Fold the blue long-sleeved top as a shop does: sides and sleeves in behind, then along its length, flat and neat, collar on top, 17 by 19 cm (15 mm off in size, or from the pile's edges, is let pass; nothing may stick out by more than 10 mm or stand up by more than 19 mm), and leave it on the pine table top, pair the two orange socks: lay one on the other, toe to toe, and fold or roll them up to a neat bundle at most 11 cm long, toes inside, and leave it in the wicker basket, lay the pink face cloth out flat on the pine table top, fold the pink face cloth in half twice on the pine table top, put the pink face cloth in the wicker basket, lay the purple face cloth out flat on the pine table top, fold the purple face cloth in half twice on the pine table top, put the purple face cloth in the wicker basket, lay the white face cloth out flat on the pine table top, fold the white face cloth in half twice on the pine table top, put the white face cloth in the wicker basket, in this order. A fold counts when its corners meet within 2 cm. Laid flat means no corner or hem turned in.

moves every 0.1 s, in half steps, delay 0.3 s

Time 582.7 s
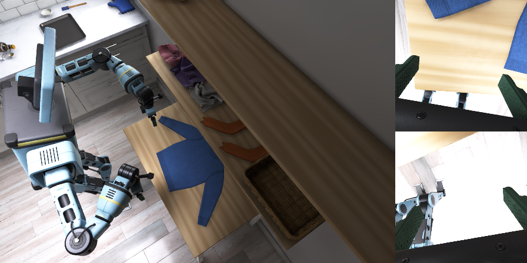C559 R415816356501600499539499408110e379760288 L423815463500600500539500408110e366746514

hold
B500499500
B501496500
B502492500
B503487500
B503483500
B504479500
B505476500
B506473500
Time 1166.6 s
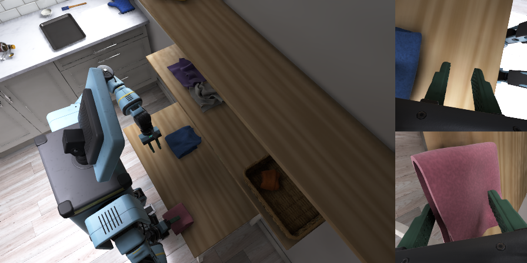C559 R460858324566557549546418534072e461787242 L433827416525588460415500448030e367754490

R496494495500500500484
R495492496
R495492496500500500492
R495492496
R495492496500500500490
R495494496
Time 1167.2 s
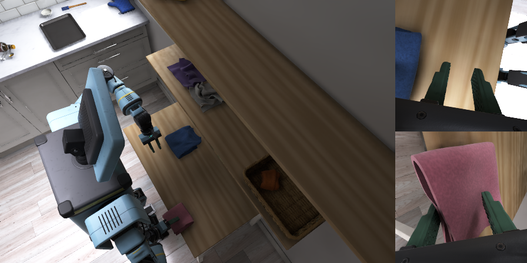C559 R460857323566557549546418534056e461787242 L433827416525588460415500448030e367754490

R496498498500500500490
R497500500
R499500498500500500490
R499500498
R496500498500500500491
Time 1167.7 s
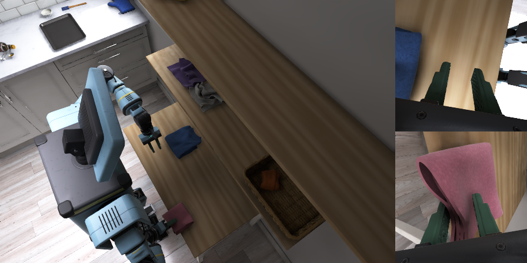C559 R458856322566558549546418534028e461786241 L433827416525588460415500448030e367754490

hold
R497500500500500500494
R499500498500500500494
R498500497500500500495
R499500498500500500495
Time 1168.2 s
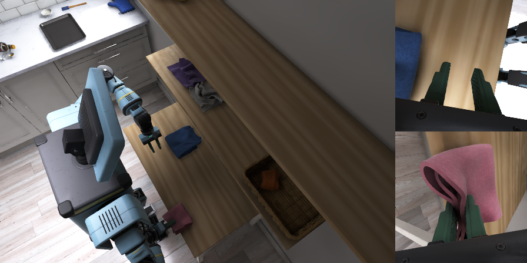C559 R458856322566558549546418534012e460786241 L433827416525588460415500448030e367754490

R500500500500500500495
R500500500
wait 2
R504482502505502494500
R510462503509502489500
R515454504511502485500
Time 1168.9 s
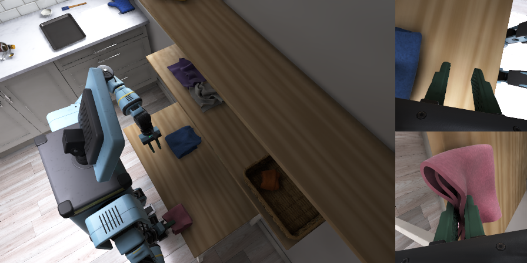C559 R457855322565558549546418535010e460786240 L433827416525588460415500448030e367754490

R521450505513502483500
R529442509513502481500
R539438513513502481500e513484501
R547440517515502479500
R555448522513502481500
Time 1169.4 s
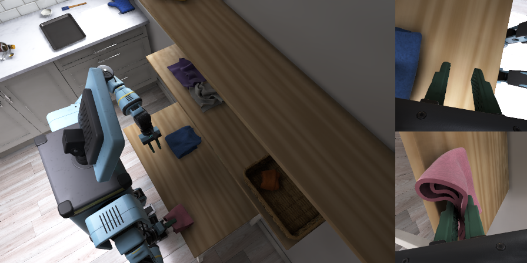C559 R460846322571547552538412528010e460783239 L433827416525588460415500448030e367755490

R560464525509504489500
R563480528502504496500
R569492534498504501500
R577496538498506504500
R578494539498506504500
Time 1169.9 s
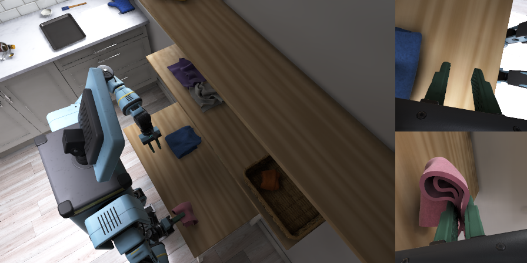C559 R472832327578531554525405518010e464779239 L433827416525588460415500448030e367754490

R575494539495504506500
R572494537491502514500e535484521
R568492535488500524500
R564488533484500529500
R554486527482500530500
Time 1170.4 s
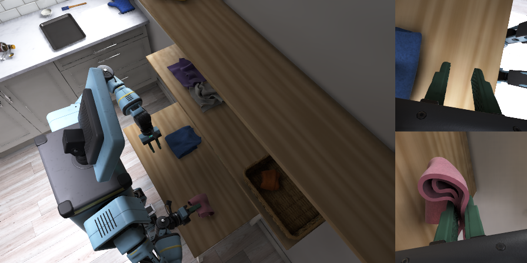C559 R494830338580535549529406519010e470779244 L433827416525588460415500448030e367754489

R541480519482500530500
R530476510482500530500
R522472503481500529500
R517466500481500529500
R512458496483500527500
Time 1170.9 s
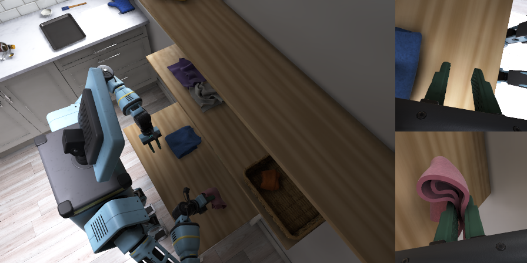C559 R511826346569559542551420531010e480772249 L433827416525588460415500448030e367754489

R504450492486498525500
R502436489490500520500
R502424486492500513500
R501414484493500510500
R501414484493500510500
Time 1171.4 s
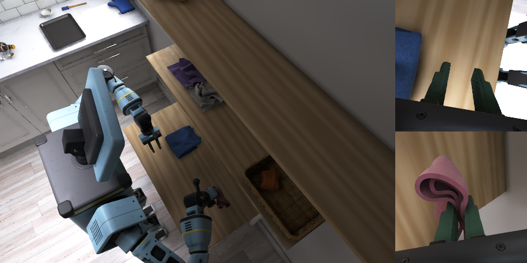C559 R515815346551580531568440543010e485763252 L433827416525588460415500448030e367754489

R501446492496500508500
hold
hold
hold
R499500498
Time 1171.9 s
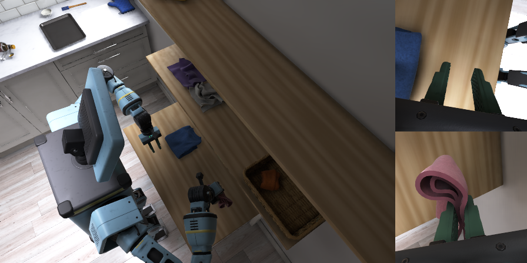C559 R515794342543586527573449545010e486755251 L433827416525588460415501448030e367754489

R500488497497500502500
R503450490495500506500
R507416485496500508500
R510408480496502505500
R513412478498502501500e501466494
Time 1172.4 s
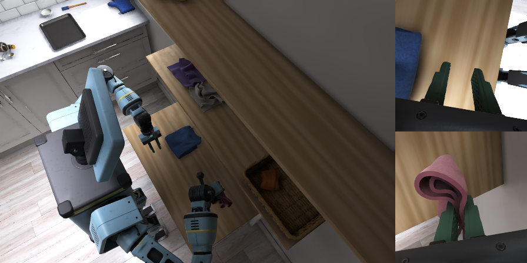C559 R516792342542587526574451546010e487755251 L433827416525588460415500448030e367754489

R515410477502502499500
R517408473500504497500
R520410470502504496500
R522414469502504496500
R524418465502504496500
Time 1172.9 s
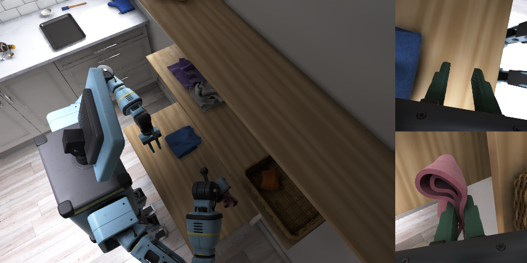C559 R519766336541588525575452545010e487746251 L433827416525588460415500448030e367755489

R527420463502504496500
R529426459504502492500
R534432458505502489500
R546432454507502485500
R559434452510502483500
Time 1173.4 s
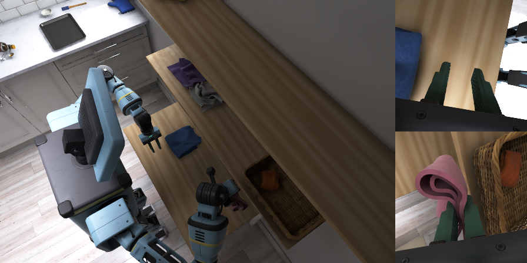C559 R525743326545585526574448542010e487740250 L433827416525588460415500448030e367754490

R571440451510502483500
R574450456509500481500
R576466465510500480500
R577482473510498480500
R584490486510496480500e496504495
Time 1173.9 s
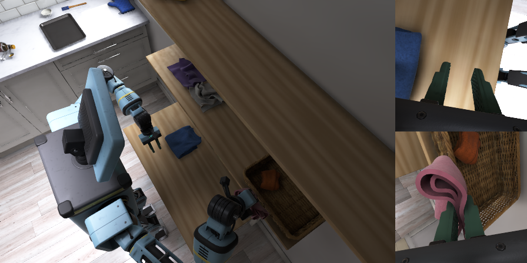C559 R541726313556577531567436537010e485738248 L433827416525588460415501448030e367754490

R589494497510494483500
R583496509508496487500
R574500520506498488500
R564504527504498492500
R561510530
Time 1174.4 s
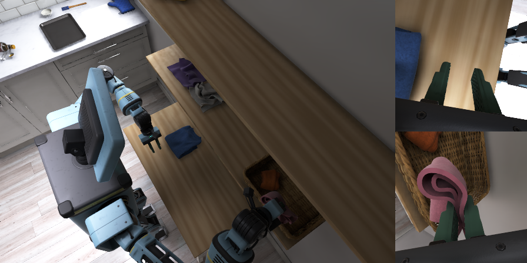C559 R563722309565564540555423533010e485739248 L433827416525588460415500448030e367755490

R557514530
R547514527
R526508516
hold
hold
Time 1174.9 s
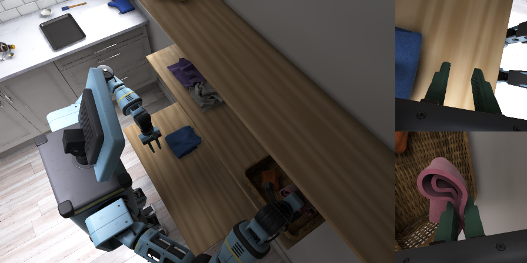C559 R581724316567561542552421532010e493739259 L433827416525588460415500448030e367755490

hold
hold
hold
R501500502500500497500
hold
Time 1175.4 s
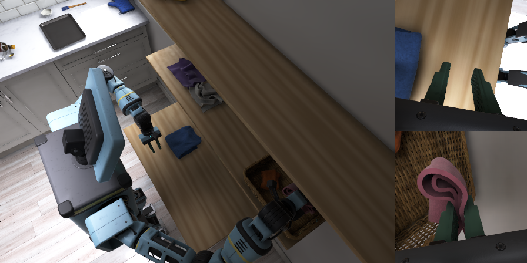C559 R582724317567561542552421532010e494739262 L433827416525588460415501448030e367755490

hold
hold
R500500500
hold
R501502502
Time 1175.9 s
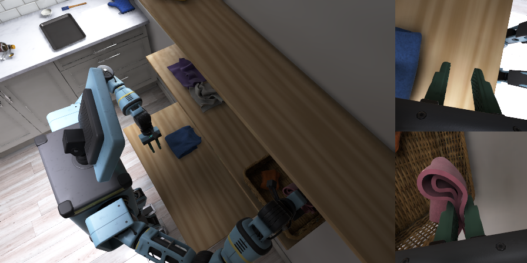C559 R583724317568560542551420532010e494739262 L433827416525588460415500448030e367755490

R522514513500500500500
R546526526497502500500
R555534532496502501500
R551532529494502502500
R544530527494502499500
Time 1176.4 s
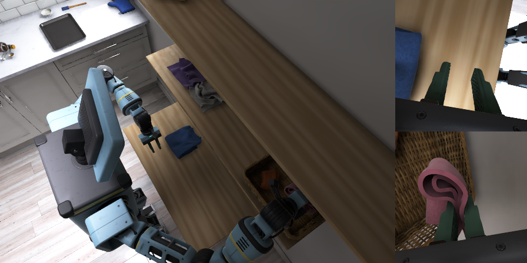C559 R586727319568561542552421532010e495739264 L432827416525588460415501448030e367755490

R540528525494502499500
R540530521495502504500
R538528522495502504500
R530528518495502504500
R520526510495500504500
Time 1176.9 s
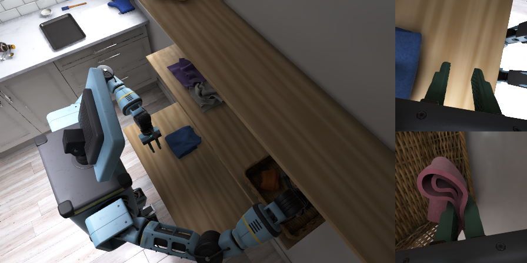C559 R599736327567564537554424536010e500738278 L433827416525588460415501448030e367755490

R502520499495500504500
R482518489494502505500
R471518481493500508500e494508465
R467518479494500509500
R467516479494500509500
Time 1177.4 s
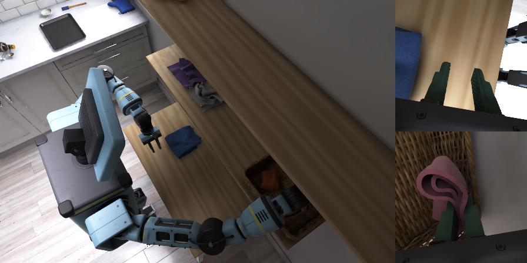C559 R604743329564569533557428538010e502737288 L433827416525588460415500448030e367755490

R470520482493500510500
R471520484492500513500
R474522484490500517500
R475526483489500518500
R478528487489500518500
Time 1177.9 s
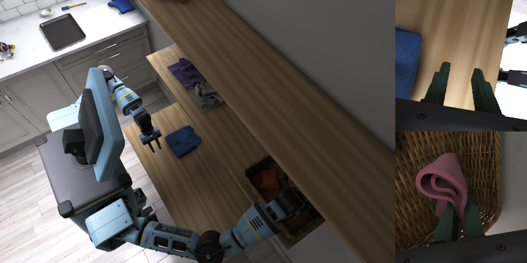C559 R595747324559575529563435542010e500740279 L433827416525588460415500448030e367755490

R486520491494500512500
hold
R499502498500500503500
R500500500
R500500503498500501500
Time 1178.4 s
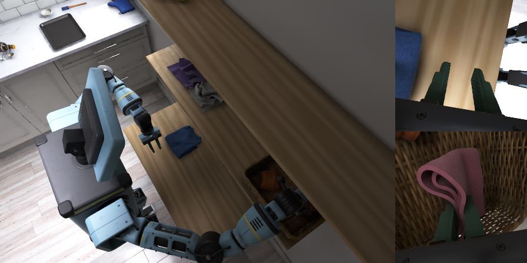C559 R590753321549584523571446546010e500740278 L433827416525588460415500448030e367755490

hold
R500500500498500501500
hold
hold
hold
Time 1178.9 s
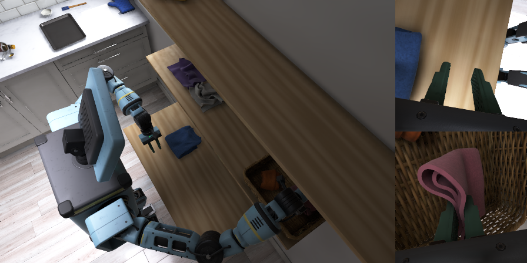C559 R590753321548585522571447546010e500740278 L433827416525588460415500448030e367755490

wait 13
R496512498495500506500
R492524496494500512500
R492526496492500513500
R495526496492500513500
R496524498495502511500
R497524500496502508500
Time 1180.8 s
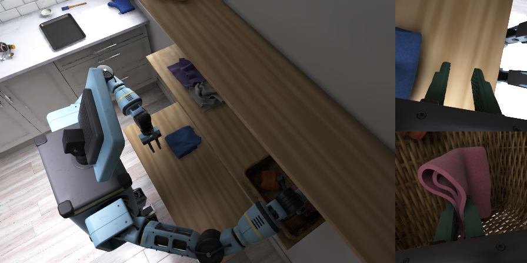C559 R589757320544588520574452548010e501739280 L433827416525588460415500448030e367755490

R501522502495500506500
R504520502496500505500
R503512500498500504500
R500506500
hold
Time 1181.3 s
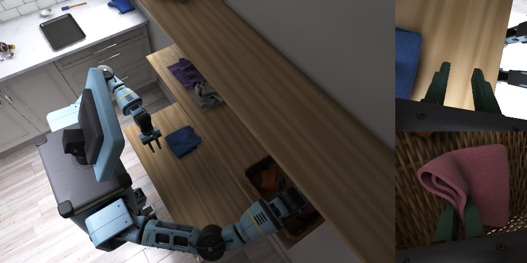C559 R589763320537592516577460549010e502740284 L433827416525588460415500448030e367755490

R500504500
hold
R500502500498500501508
hold
R501500502500500503510
